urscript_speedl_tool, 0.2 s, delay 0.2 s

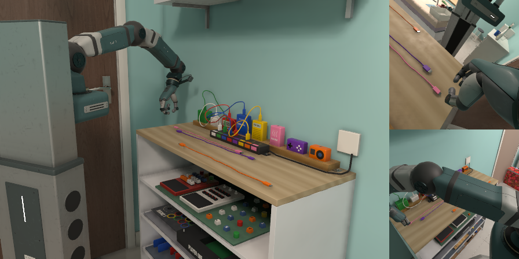R -110 311 1561, 20 98 -4, -70 12 -70, 8, tips 17 31 106, 18 64 108, 7 44 74. Base. Camera 376, 0 24 97, 100 -1 0

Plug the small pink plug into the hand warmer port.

speedl(in_tool([0.005, -0.001, 0.004, 0.00, 0.00, 0.00]), a=5)
rq_move(233)
set_thumb([0.000, 0.000, 0.000])
set_index([0.000, 0.000, 0.000])
set_middle([0.000, 0.000, 0.000])
set_base([0.000, 0.000, 0.00])
